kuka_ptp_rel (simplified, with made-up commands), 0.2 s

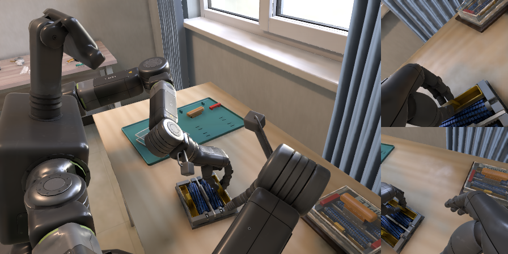R joints 101 87 -60 108 -62 80 -148, 445 -331 165, -32 54 -78, 95 15 -28, 96, tips 15 -12 123, 21 106 124, 4 106 125, -13 107 122, -28 104 102. L joints 116 -6 -95 105 54 -94 105, 465 -149 44, 11 -1 -99, -99 10 -11, 3, tips 15 -38 124, 24 -56 125, 7 -56 125, -10 -43 56, -22 -42 51. Torso joints 91. Base. Camera 199 -673 600, 30 79 -53, 91 -41 -9

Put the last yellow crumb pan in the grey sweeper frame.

R: PTP_REL {A1 -0.11, A2 0.01, A3 -0.09, A4 0.01, A5 -0.03, A6 -0.11, A7 -0.06}
L: PTP_REL {A1 -1.85, A2 0.05, A3 0.63, A4 0.04, A5 -1.57, A6 -1.06, A7 -0.65}
L: GRIP(0.0)
